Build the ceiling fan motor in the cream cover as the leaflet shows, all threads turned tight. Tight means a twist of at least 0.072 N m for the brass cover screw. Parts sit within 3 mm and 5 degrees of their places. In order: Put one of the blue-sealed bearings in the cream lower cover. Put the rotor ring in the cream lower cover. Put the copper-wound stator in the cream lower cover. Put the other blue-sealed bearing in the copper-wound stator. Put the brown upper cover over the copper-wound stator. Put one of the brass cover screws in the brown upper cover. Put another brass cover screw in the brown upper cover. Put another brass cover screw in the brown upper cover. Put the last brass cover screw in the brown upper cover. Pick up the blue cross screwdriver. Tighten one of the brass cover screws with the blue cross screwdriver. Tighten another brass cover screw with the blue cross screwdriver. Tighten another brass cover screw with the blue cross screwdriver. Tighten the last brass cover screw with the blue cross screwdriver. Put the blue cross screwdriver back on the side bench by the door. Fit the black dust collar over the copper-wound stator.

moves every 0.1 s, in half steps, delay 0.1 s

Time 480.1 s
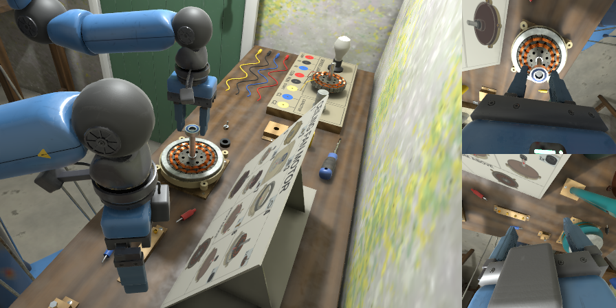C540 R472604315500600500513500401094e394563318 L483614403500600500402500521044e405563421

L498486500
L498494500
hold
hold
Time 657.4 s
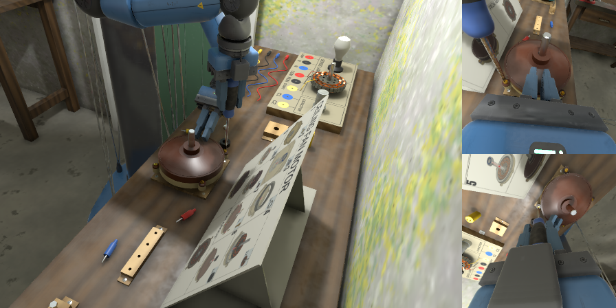C540 R503601410500600500414500450030e429554438 L487628413468549419407500536013e476558523

R502500501500382500500
R502500501500384500500
R502498501500384500500
R500498500500384500500
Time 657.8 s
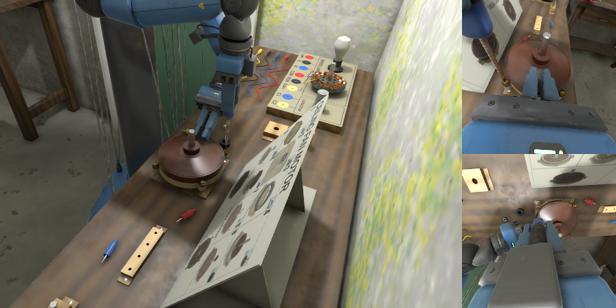C540 R503601411500600500485500401030e429553438 L487628413468549419407500536013e476558523

R500500500500384500500
R500500500500384500500
R500500500500384500500
R499500502500384500500
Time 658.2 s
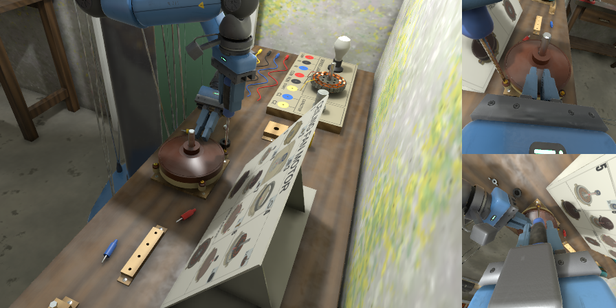C540 R503601411500600500567500426030e429554438 L487628413468549419407500536013e476558523

R499500502500382500500
R498500499500382500500
R498500499500392500500
R498500499500434500500
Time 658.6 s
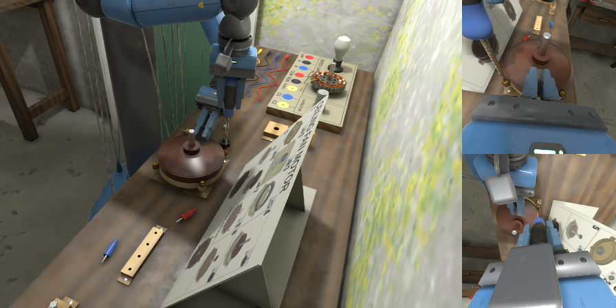C540 R503601411500600500600500505030e429554439 L487628413468549419407500536013e476558523

R501500498500476500500
R501500498
hold
hold
R500508500
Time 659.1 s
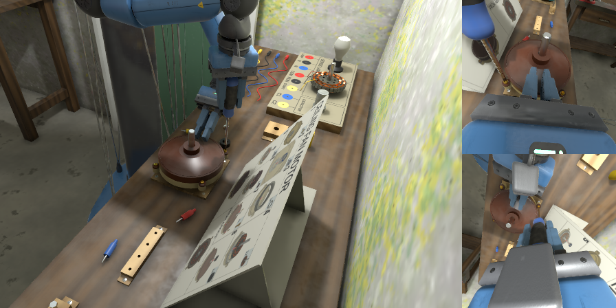C540 R503601411500600500597500524030e429554439 L487628413468549419407500536013e476558523

R502514501500508500500
R503510499500550500500
R501504498500594500500
R501506498501612498500
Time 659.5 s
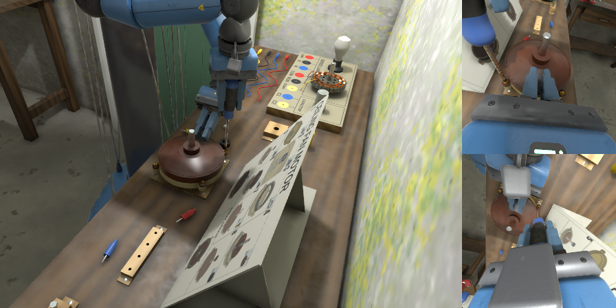C540 R503602411500600500600500508030e429554439 L487628413468549419407500536013e476558523

R501506496501616498500
R501504496502618501500
R501506496500618500500
R501506498500616500500
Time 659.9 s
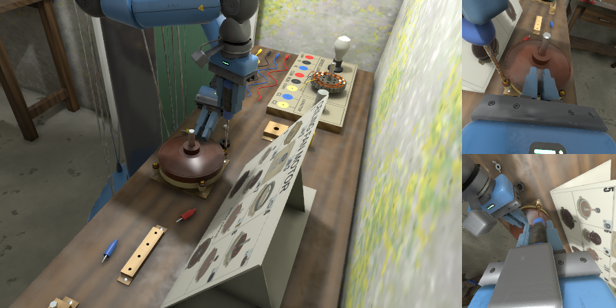C540 R503602411500600500571501429030e429553438 L487628413468549419407500536013e476559523

R499504497501618498500
R499504497501618498500
R501506498500618500500
R501504498500618500500
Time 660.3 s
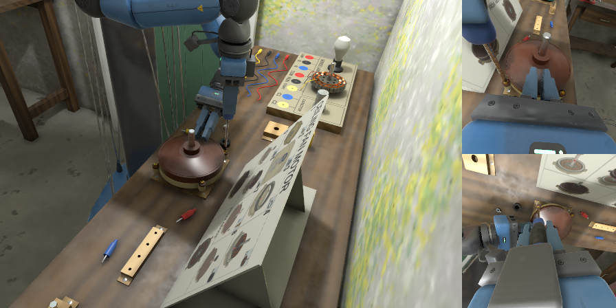C540 R503602411500600500490500401030e429554438 L487628413468549419407500536013e476559523

R499504497500618500500
R499506497501618498500
R499506497501618498500
R499504497500616500500
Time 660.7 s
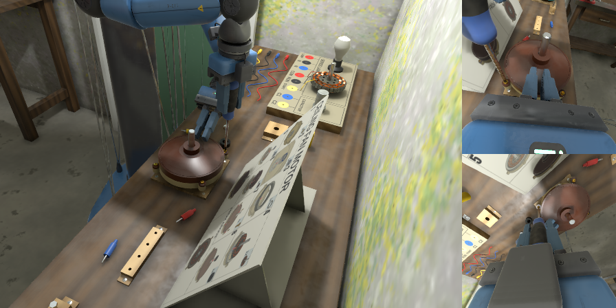C540 R503602411500600500416500445030e429554438 L487628413468549419407500536013e476559523

R501504498500616500500
R500504500500618500500
R498506499500618500500
R498506499500618500500
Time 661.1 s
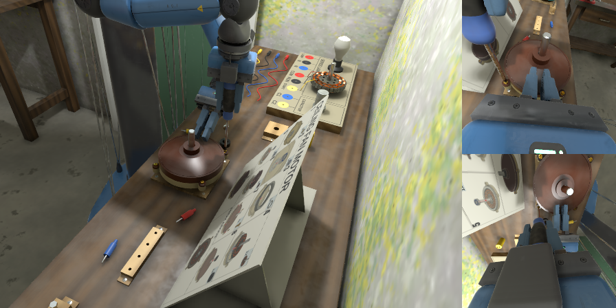C540 R503603411499600501405499530030e429554438 L487628413468549419407500536013e476559523

R500506500500618500500
R500506500500618500500
R500504500500610500500
R500496500500568500500
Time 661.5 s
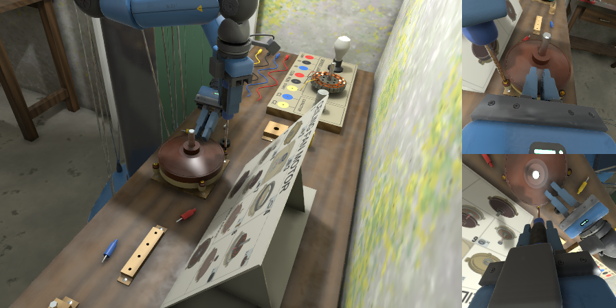C540 R502603411500600501463499593030e429554438 L487628413468549419407500536013e476559523

R500490500500516500500
R501490498500456500500
R501494496500408500500
R499498496500388500500
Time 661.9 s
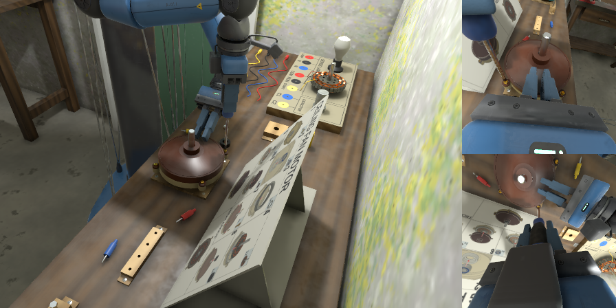C540 R502601411500600501477499597030e429554439 L487628413468549419407500536013e476559523

R499500497500384500500
R501500498501384498500
R503500499501384498500
R501500498500384500500
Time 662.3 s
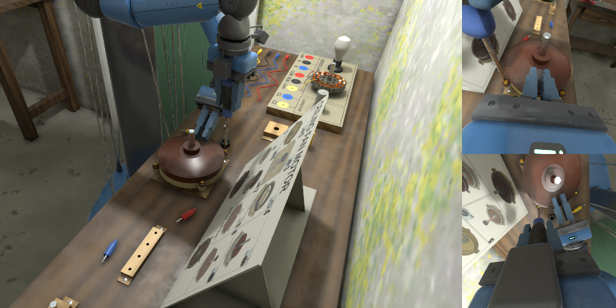C540 R502601411500600501411500545030e429554438 L487628413468549419407500536013e476558523

R501500498500384500500
R503500499500384500500
R503500499500384500500
R503500499500382500500
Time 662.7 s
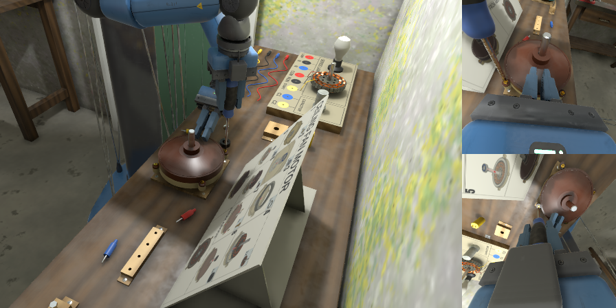C540 R503601410500600501408500460030e429554438 L487628413468549419407500536013e476558523

R503500499500382500500
R503500499500384500500
R500498500501384498500
R500498500501384498500
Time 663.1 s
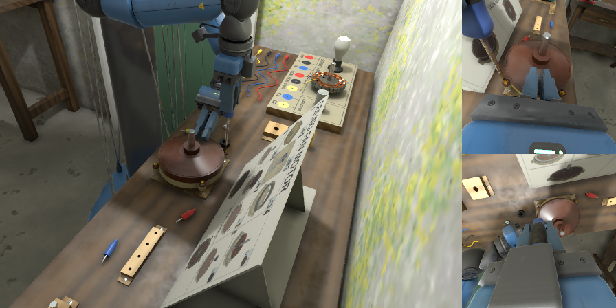C540 R503601410499600501474500403030e430553438 L487628413468549419407500536013e476558523

R500500500498384499500
R502500501498384499500
R501500503500384500500
R499500502500382500500
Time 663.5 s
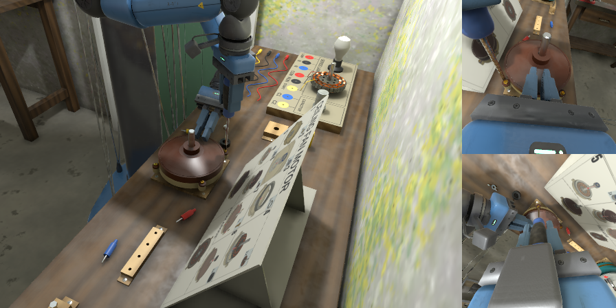C540 R503601411500600500558500419030e429554438 L487628413468549419407500536013e476558523

R500500500500382500500
R498500499500384500500
R498500499500392500500
R500500500500432500500
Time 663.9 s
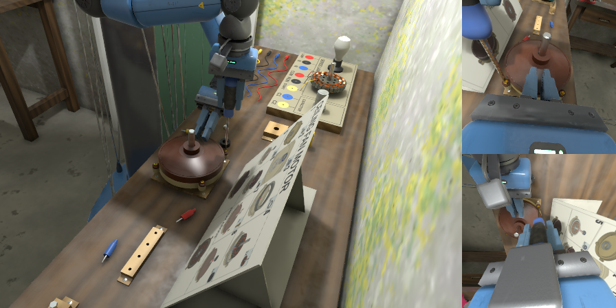C540 R503601411500600500600500494030e429554439 L487628413468549419407500536013e476558523

hold
hold
hold
R501508498
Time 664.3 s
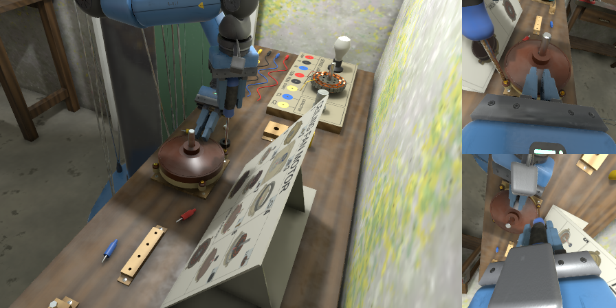C540 R503601411500600500597500524030e429554439 L487628413468549419407500536013e476558523

R501514498500508500500
R501512498500548500500
R501504498500592500500
R501506498501614498500
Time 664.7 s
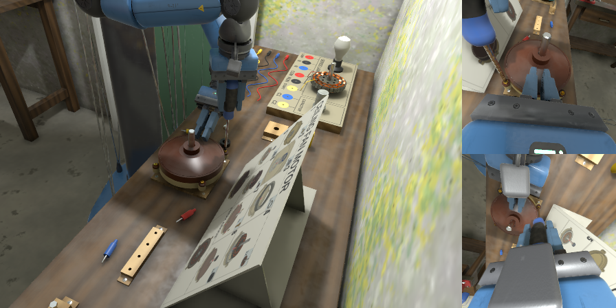C540 R503603411499600500600500509030e429553438 L487628413468549419407500536013e476558523

R501506496500618500500
R501506496500618500500
R501506498500618500500
R501506498500618500500
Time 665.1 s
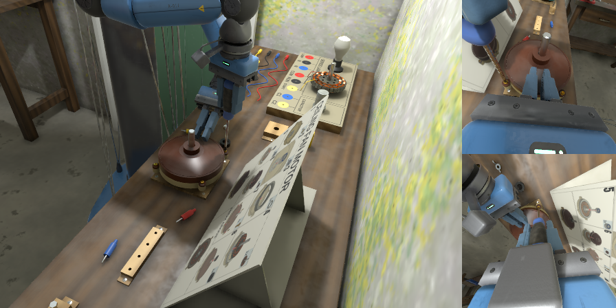C540 R503603411499600501571501429030e429553438 L487628413468549419407500536013e476558523

R499506497500618500500
R499506497501616498500
R499506497501618498500
R499506497500618500500
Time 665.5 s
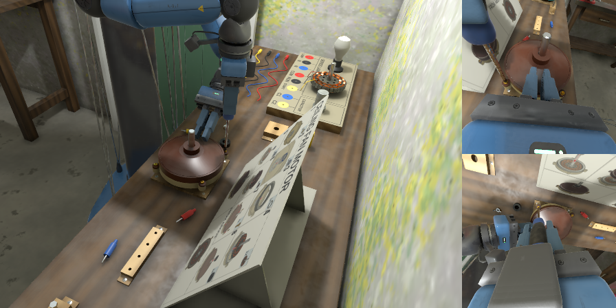C540 R503603411500600500490500400030e429554438 L487628413468549419407500536013e476559523

R499506497500618500500
R499506497500618500500
R498506499500618500500
R498506499500618500500
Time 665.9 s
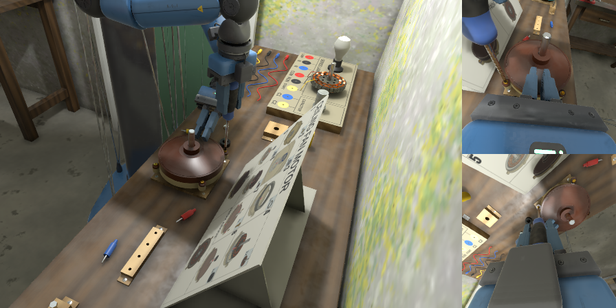C540 R503603410500600501417500445030e429554438 L487628413468549419407500536013e476559523

R498506499500618500500
R500506500500618500500
R500506500500618500500
R500506500500618500500
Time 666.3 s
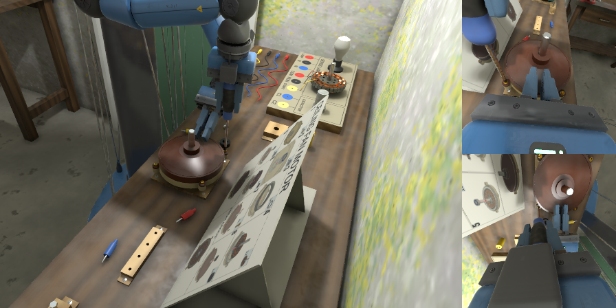C540 R502603411500600501405499530030e429554438 L487628413468549419407500536013e476559523

R500506500500618500500
R500506500500618500500
R500504500498610499500
R500496500498570499500
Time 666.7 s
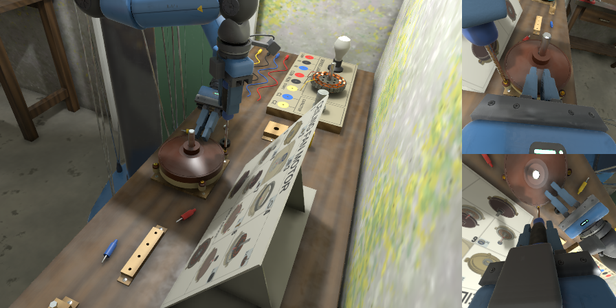C540 R503603411499600501463499593030e429554438 L487628413468549419407500536013e476559523

R500490500500516500500
R501490498500456500500
R501494496500408500500
R499498497500388500500
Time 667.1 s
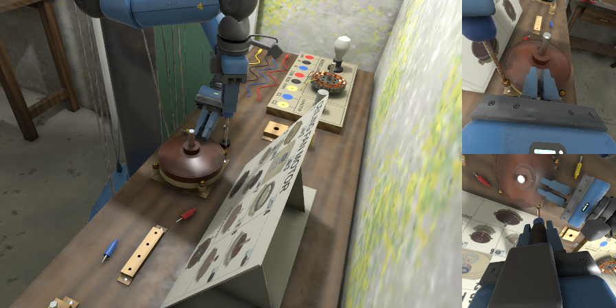C540 R502601411500600500477500597030e429554439 L487628413468549419407500536013e476559523

R499500497500384500500
R501502498500384500500
R501500498500384500500
R501500498500384500500
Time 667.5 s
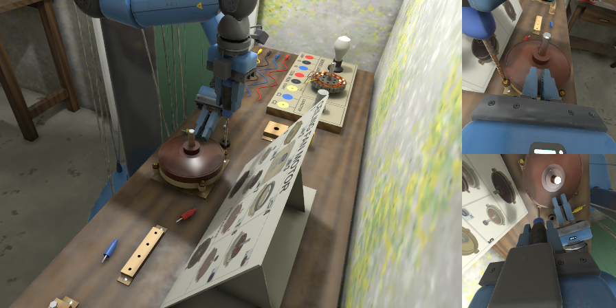C540 R502601411500600500411500545030e429554439 L487628413468549419407500536013e476558523

R501500496500384500500
R503500497500384500500
R503500499500382500500
R502500501500384500500
